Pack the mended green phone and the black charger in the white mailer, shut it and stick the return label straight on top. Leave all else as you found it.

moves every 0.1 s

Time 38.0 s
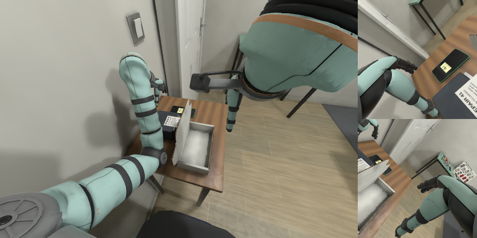C548 R528551299500600500528500596081t513490603i518589604m503590605e594504260 L476583355500600500472500404080t513510603i518411604m503410605e473597292

R500499499 L500498499
L505494501502503500500
L513488505504508500500e486498510
L522481509506514501500e478494516
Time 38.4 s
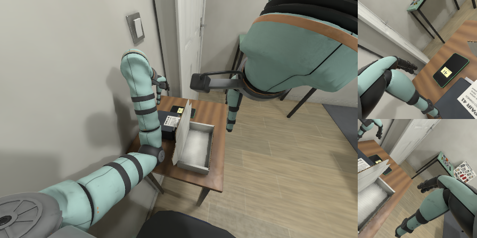C548 R528551299500600500528500596081t513490603i518589604m503590605e594504260 L480579357499600504464503407080t513510603i518411604m503410605e470597294

L529476512508518501500e469489522
L533473513510521500500e462483526
L533473514510522500500e465478525
L533473514510522500500e482475520
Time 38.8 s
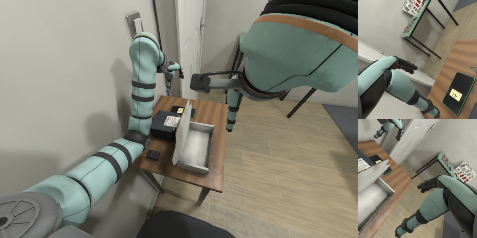C548 R528551299500600500528500596081t513490603i518589604m503590605e595504260 L495569364500598517437514423080t513510603i518411604m503410605e458589304

L534472514510522500500
L533473514510521499500
L530474513510519499500
L524479510508516500500
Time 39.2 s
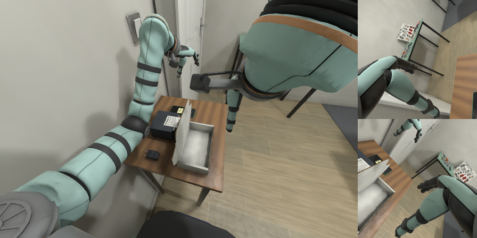C548 R528551299500600500528500596081t513490603i518589604m503590605e594504260 L508558371506595529418522448080t513510603i518411604m503410605e459578310

L517484507506511500500
L510490503504506499500
L504495500502503499500
hold
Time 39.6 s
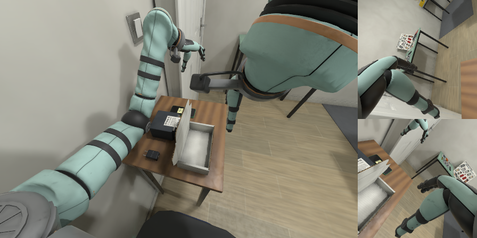C548 R528551299500600500528500596081t513490603i518589604m503590605e594504260 L512555373509594533413524456080t513510603i518411604m503410605e461573311

hold
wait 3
L499497498
L499497497
hold
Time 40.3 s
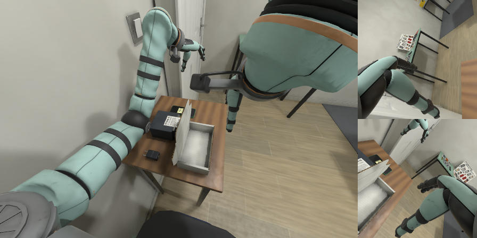C548 R528551299500600500528500596081t513490603i518589604m503590605e594504260 L512555373510594533413524456080t513510603i518411604m503410605e461573311

hold
hold
R499495498e499494497 L500494498e496494501
R499487497501500500500e497480490 L500486497e485482502
R499479496e496469485 L499477497501500500500e477469501
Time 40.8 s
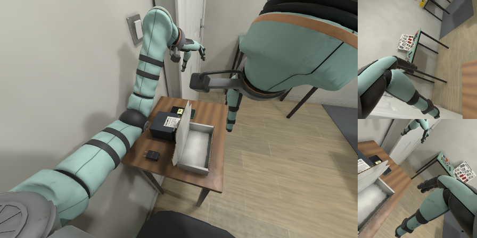C548 R528550299500600500528500596081t513490603i518589604m503590605e594501258 L513554373509594533413524456080t513510603i518411604m503410605e458572312

R499475496e495466484 L498473497e476463499
R500476498e495470487 L498476498e479463498
R501481501e496475491 L499483500e482467497
R501489502e497481495 L501492502e484474497
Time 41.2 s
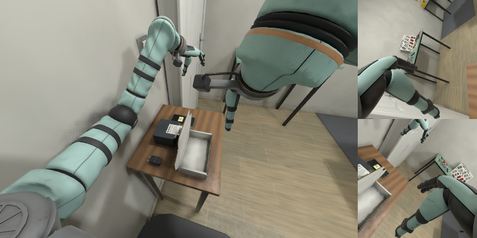C545 R530552305500600501528499596081t513490603i518589604m503590605e594499258 L515555379509594534413524456080t513510603i518411604m503410605e451567319

R501498502499500500500e498492498 L501500502499500500500e489486499
R498491498501500500500e500499498 L500499500500500500500
hold
hold
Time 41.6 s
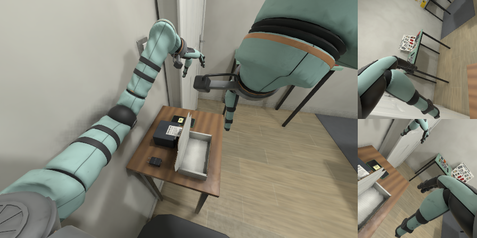C545 R530552305500600500528500596081t513490603i518589604m503590605e593498257 L515556379509594534413524456080t513510603i518411604m503410605e450567318

R500498497
hold
B500499501
B500495505
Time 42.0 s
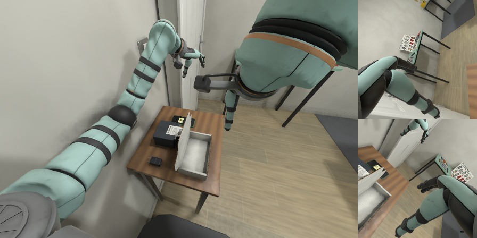C545 R530552305500600501528500596081t513490603i518589604m503590605e594498257 L515556379509594534413524457080t513510603i518411604m503410605e451568318

B500490512
B501485519
B502479526
B502474533
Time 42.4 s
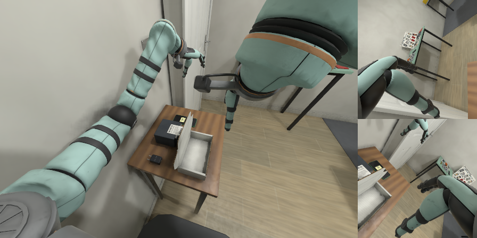C545 R530552305500600501528499596081t513490603i518589604m503590605e595498257 L515556379509594534413524456080t513510603i518411604m503410605e451568318

R503499499500500500500 B502469539
B503464545
B504459551
B505455556
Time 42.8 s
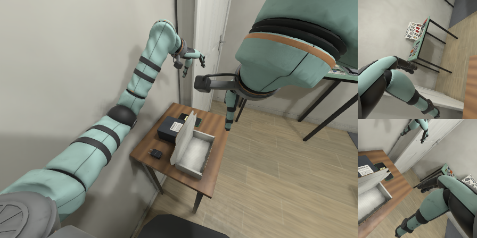C545 R530552305500600500528500596081t513490603i518589604m503590605e594498257 L515556379509594534413524457080t513510603i518411604m503410605e451568318

L502498499 B505451560
B505448565
B506445570
B507442573
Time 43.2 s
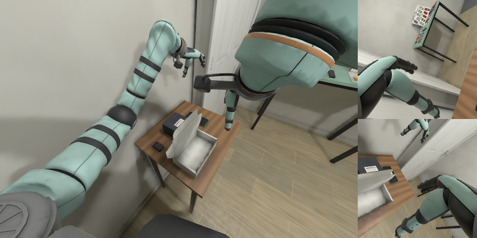C545 R530552306500600500528500596081t513490603i518589604m503590605e594498258 L515555379509594534413524457080t513510603i518411604m503410605e451567319

B507439576
B507437579
B508435581
B508434582
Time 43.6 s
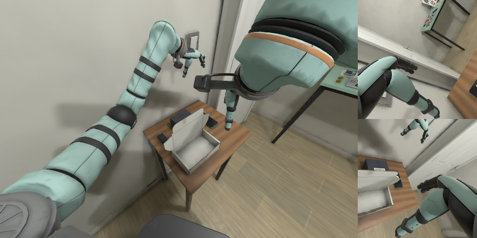C545 R530552306500600500528500596081t513490603i518589604m503590605e594498258 L515555379509594534413524457080t513510603i518411604m503410605e451567319

B508434583
B508434583
B508434583
B508435582
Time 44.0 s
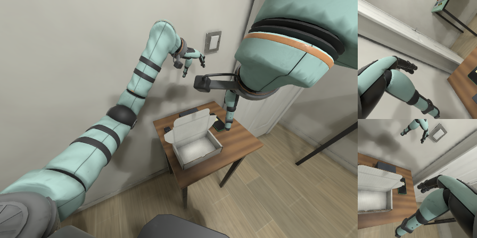C545 R530552306500600500528500596081t513490603i518589604m503590605e594498258 L515555379509594534413524457080t513510603i518411604m503410605e451567319

B508436581
B508437578
B507439575
B506442573
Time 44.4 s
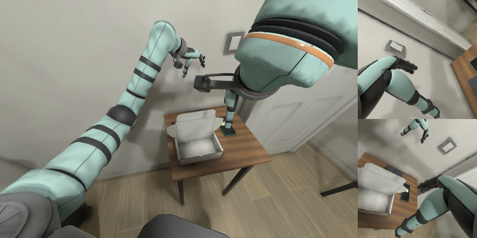C545 R530552306500600500528500596081t513490603i518589604m503590605e593498258 L515555379509594534413524457080t513510603i518411604m503410605e450567319

B506445569
B506448565
B505451561
B504456555
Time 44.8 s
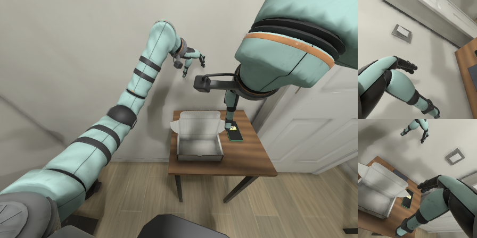C545 R530552306500600500528500596081t513490603i518589604m503590605e593498258 L515555379509594534413524457080t513510603i518411604m503410605e450567318

B504460550
B504465544
B503470538
B502474532
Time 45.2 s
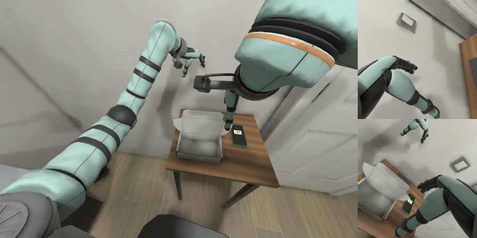C545 R530552306500600500528500596081t513490603i518589604m503590605e593498258 L515555379509594534413524457080t513510603i518411604m503410605e450567318

B501479526
B501485519
B501491511
B500496505
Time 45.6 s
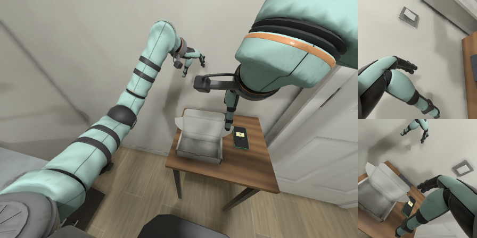C545 R530552305500600501528499596081t513490603i518589604m503590605e593498258 L515555379509594534413524457080t513510603i518411604m503410605e450567319

hold
hold
hold
hold
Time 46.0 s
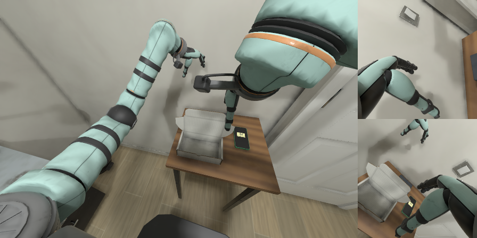C545 R530552305500600500528500596081t513490603i518589604m503590605e594498257 L515555379509594534413524457080t513510603i518411604m503410605e451567318

hold
R500499499
R497501497498500503500
R491505495496500507500
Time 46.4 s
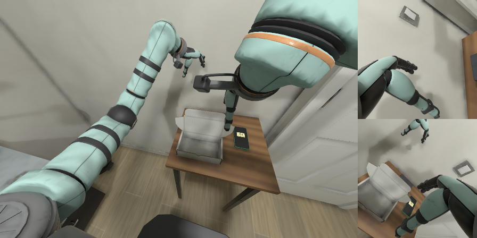C545 R529552305498600499528501596081t513490603i518589604m503590605e594499258 L515555379509594534413524456080t513510603i518411604m503410605e450567318

R484508492493499512500e504510506
R478511488489499518500e506513507
R472511484485501524500e509520510
R466507480481502529500e511525512
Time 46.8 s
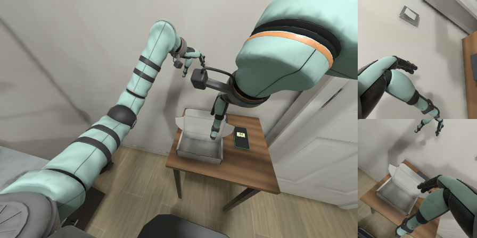C545 R519557300473595484525523594081t513490603i518589604m503590605e596504261 L515555379509594534413524457080t513510603i518411604m503410605e451567318

R460501477476504535500e512530513
R458490476472507541500e514535512
R459477478467511545500e516541511
R464462485462515549500e516544509
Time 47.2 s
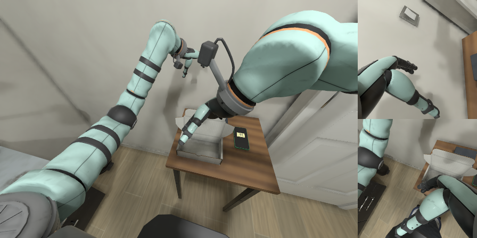C545 R499552290425551458507569573081t513490603i518589604m503590605e601518266 L515556379509594534413524457080t513510603i518411604m503410605e450568318

R474448497456518552500e517549506
R491438513451521553500e519554502
R511435531446524554500e518557498
R533441550441525555500e516560494
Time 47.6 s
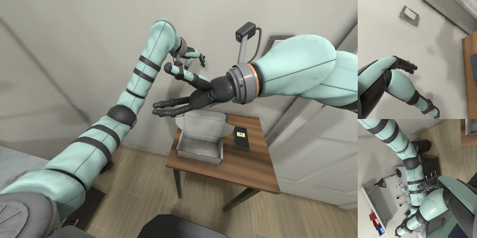C545 R494524295411458485456588517081t513490603i518589604m503590605e608538266 L515555379509594534413524456080t513510603i518411604m503410605e450567318

R555456565438524555500e515560489
R575479574436524554500
R588508575435523554500
R595536568435522553500
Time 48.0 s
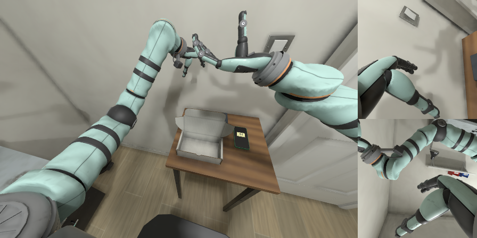C545 R526514330472434570404524484081t513490603i518589604m503590605e615561260 L515555379509594534413524457080t513510603i518411604m503410605e450567318

R595561555437521551500e506552472
R589580537440520549500e503550470
R578591517444519546500e502544468
R566593498448518542500e501537467
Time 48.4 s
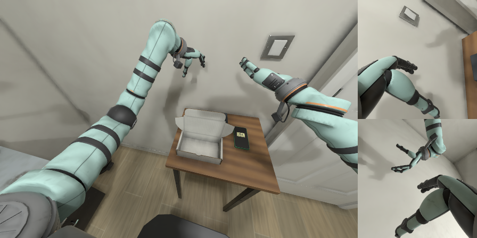C545 R566549348519517597415454525081t513490603i518589604m503590605e618580246 L515555379509594534413524457080t513510603i518411604m503410605e450567318

R552589483452516537500e500531468
R540581473457514533500e499526470
R529570467462513529500e498521473
R521558465468511524500e498516476
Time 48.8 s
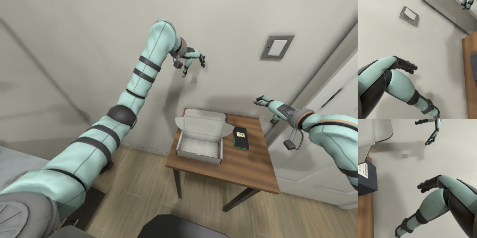C545 R585587337510579560452451573081t513490603i518589604m503590605e618592232 L515555379509594534413524457080t513510603i518411604m503410605e450567318

R514544467473508519500e499512480
R509533471479506515500e499508485
R506522478485505511500e499505489
R503512485490503507500e499503494
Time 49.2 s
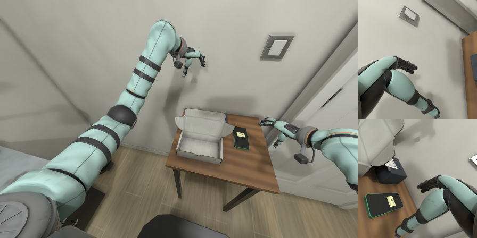C545 R589604324493594532470467590081t513490603i518589604m503590605e617596223 L515555379509594534413524457080t513510603i518411604m503410605e450567318

R500505492495501503500
hold
hold
hold
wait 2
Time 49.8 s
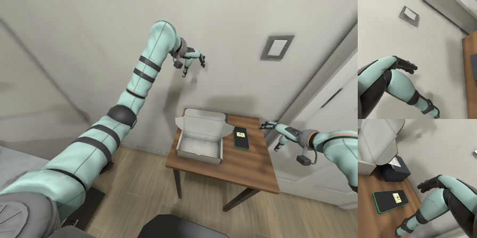C545 R590605322491596528471471591081t513490603i518589604m503590605e617597222 L515555379509594534413524457080t513510603i518411604m503410605e450567318

R499497499
hold
R499497499
hold
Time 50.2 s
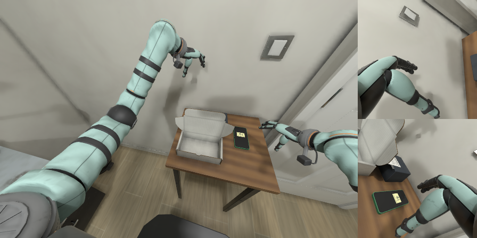C545 R590605322491596528471471591081t513490603i518589604m503590605e618596223 L515555379509594534413524457080t513510603i518411604m503410605e450567318

hold
R496505507498491498500 L498511498500504501500t500498501i500502501m500503500
R493512516495481496500 L498526498501508503500t500492501i500508501m500508500
R491514521494477495500 L497539499501513505500t500489501i500511501m500512500
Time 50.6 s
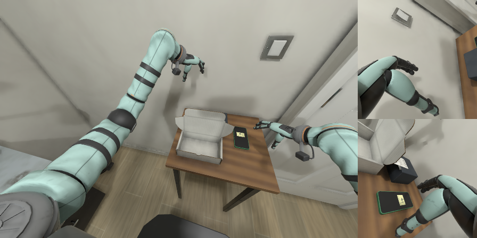C545 R588609327490597522454476585081t513490603i518589604m503590605e618594228 L515563379509594534409522464076t513505604i518417606m503416605e449571318

R491512522495475494500 L496549499501517506500t500488500i500512500m500512500
R490511521495475494500 L495553498502519507500t500495500i500502500m500501500
R490511521495475494500 L496554497502520508500t500484500i500509500m500504500
R490514521495475494500 L496554497501520507500t500497500i500501500m500501500
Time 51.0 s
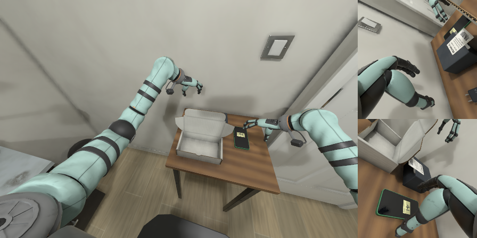C545 R584615336493599510423488562081t513490603i518589604m503590605e613589245 L513588378508594534401511493054t513492605i518427606m503423605e446581314

R490518521494475494500 L496554497501518506500t500487500i500508500m500506500
R491523520495476494500 L497555497501515506500t500505500i500499500m500502500e508517491
R492526518496479495500 L497554498501513505500
R493522512497484496500 L498550498501511504500
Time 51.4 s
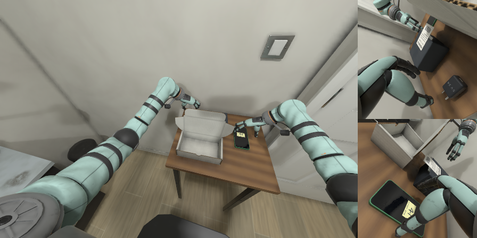C545 R580626344497600501405497533081t513490603i518589604m503590605e600583264 L512612377509594533401504515054t513493605i518427606m504426605e448588310

R495515506498490496500 L498543498501508504500
R498507502 L498532497501506503500
R500501499500499499500 L499520497501504501500
L500508498
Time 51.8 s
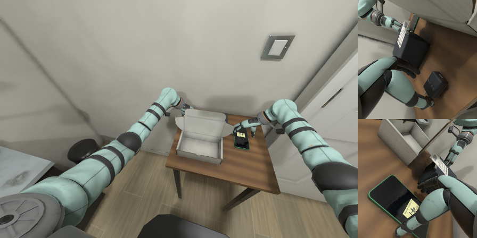C545 R580630346500600499403500526081t513490603i518589604m503590605e593580271 L512626377509594533403501524056t513495605i518427606m504426605e450591308

hold
hold
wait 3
R499498497
hold
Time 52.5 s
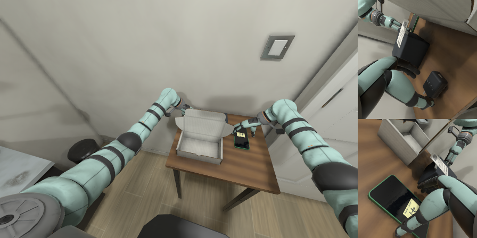C545 R580630346500600499404500526081t513490603i518589604m503590605e594580270 L512626377509594533403501523056t513495605i518427606m504426605e450591308

hold
hold
R499504498 L498505499500500501500
R499510499 L498511499
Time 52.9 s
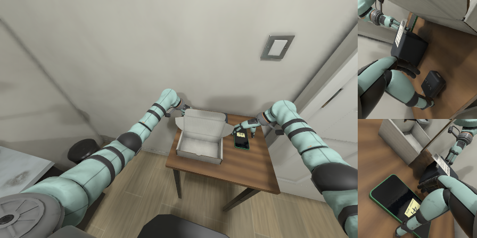C545 R580632345500600499404500526081t513490603i518589604m503590605e593581270 L511628377508594533403500523056t513495605i518427606m504426605e451591308

R499511499 L498512498
R499509498 L499510498
R499505498 L499509499
L499507499
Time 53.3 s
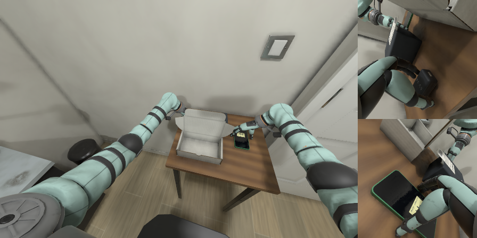C545 R580635346499600500404499526081t513490603i518589604m504590605e591581272 L511633378508594533403500523056t513495605i518427606m504426605e451592307

R499500497500500499500 L499504498
hold
hold
R500500498 L500498499
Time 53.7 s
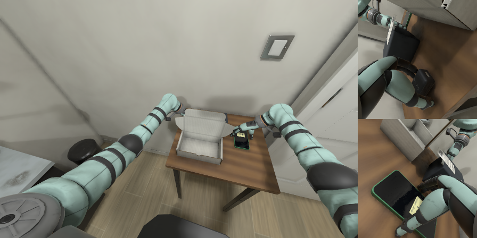C545 R580635346500600500404500526081t513490603i518589604m503590605e591581271 L511634377508594533403500523056t513495605i518427606m504426605e452593307

hold
hold
Rt500502501i500498501m500496501 Lt500499500i500501500m500503500
Rt500508501i500492501m500491500 Lt500493500i500507500m500508500
Rt500511501i500489501m500487500 Lt500489500i500511500m500512500
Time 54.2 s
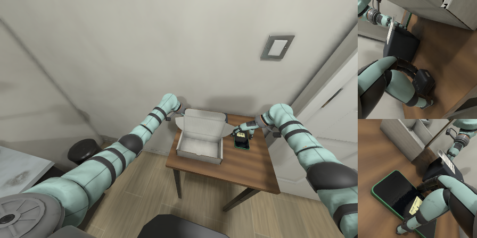C545 R580635346499600500403499526078t513495604i518583606m504587605e591581272 L511634377508594533403500523048t513491605i518431606m504431605e452593307

Rt500507500i500495500 Lt500489500i500511500m500512500
Rt500505500i500496500m500493501 Lt500490500i500511500m500511500
Rt500506501i500496501m500498501 Lt500491500i500506500m500505500
Rt500519501i500487501m500494501 Lt500495499i500504499m500502499
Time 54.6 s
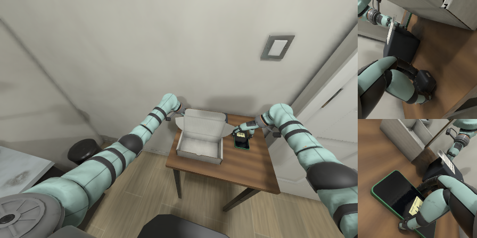C545 R580635346500600500403500526068t513500605i518580606m504581605e591581272 L511634377508594533403500523032t513485605i518440606m503440606e452593307

Rt501531498i499480500m500490500 Lt501482495i500511496m500505497
Rt502533497i499477500m500488500 Lt503471490i499519494m500510496
Rt502534496i499476499m500487500 Lt503468488i499520493m500511496
Lt503468488i499522493m500513496
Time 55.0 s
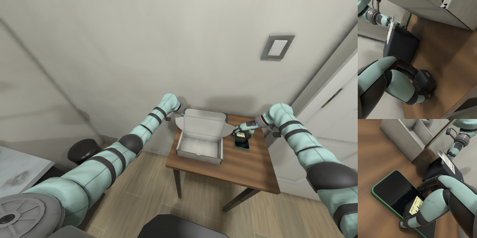C545 R580635346500600500403500526065t513502605i518579606m504580605e591581272 L511634377508594533403500523030t513483604i517440605m503440605e452593307

hold
hold
Lm501512496
hold
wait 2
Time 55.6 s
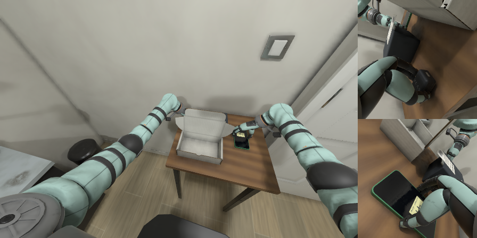C545 R580635346500600500403500526065t513502605i518579606m504580605e591581272 L511634377508594533403500523030t513483604i517441605m503441605e452593307

hold
R500499497 L500497499
R500491496500501499500 L500490499
R500480493500502499500 L499482499
R499471482500507500500 L499479498
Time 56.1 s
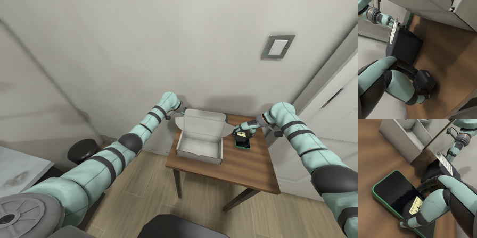C545 R580631345501600500404501528065t513502605i517579606m503579605e595582268 L511630377508594533403500523030t513483604i517441605m503441605e451592307

R498468469500513501500 L499481497
R492468459499518501500 L500488497
R485470456499522502500
R475475459498525503500e523508461
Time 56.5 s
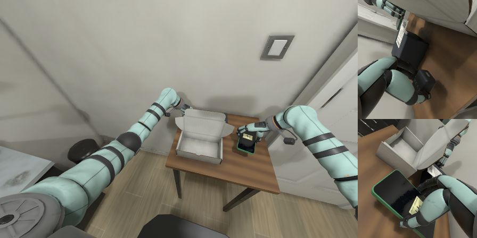C545 R576618329500600500414500552065t513502605i517579606m503579605e611588249 L511626377508594533403500523030t513483604i517441605m503441605e450591308

R467481464498526503500e513506472
R460486472498527502500e506505485
R457490480498527502500
R456493488499527501500
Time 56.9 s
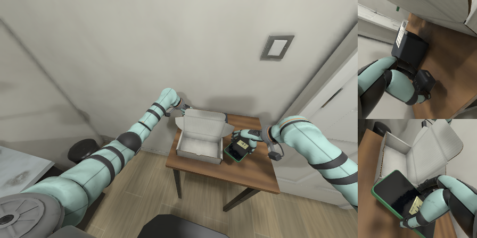C545 R560613317498600498442500582065t513502605i517579606m503579605e615590242 L511626377508594533403500523030t513483604i517441605m503441605e450591308

R456494494499526500500
R456496500499526500500e473507530 L499498499
R457498505500527500500e464509534
R457501511501527499500
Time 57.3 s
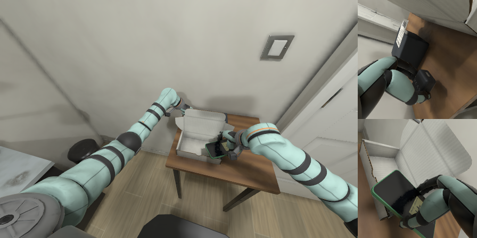C545 R542612317498600498479501598065t513502605i517579606m503579605e604593253 L511626377508594533403500523030t513483604i517441605m503441605e450591308

R458504515501527498500
R462508519500525499500
R467512520500521499500
R475511516501515499500
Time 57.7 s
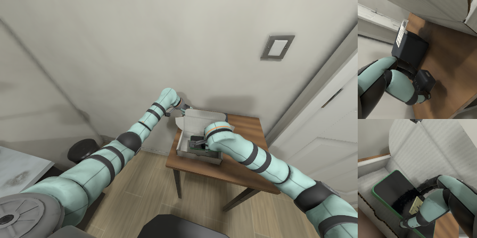C545 R525616325500600499516501599065t513502605i517579606m503579605e583595266 L511626377508594533403500523030t513483604i517441605m503441605e451591308

R484508510501510500500
R494503504
hold
R501499499
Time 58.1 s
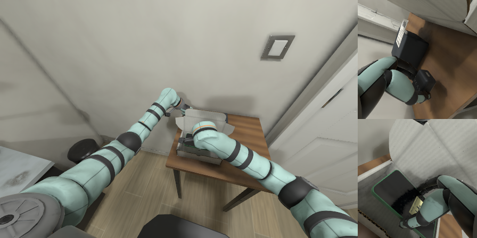C545 R521619328500600500525500597065t513502605i517579606m503579605e577596268 L511626377508594533403500523030t513483604i517441605m503441605e451591308

hold
R500500498500501500500
R500507498
R501515498
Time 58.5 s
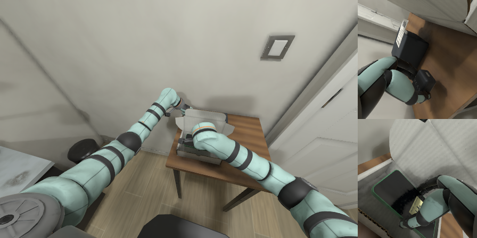C545 R521621328500600500526500597065t513502605i517579606m503579605e577596268 L511626377508594533403500523030t513483604i517441605m503441605e451591308

R501519498
R501521498
R501519499
R500515499 Lt502468489
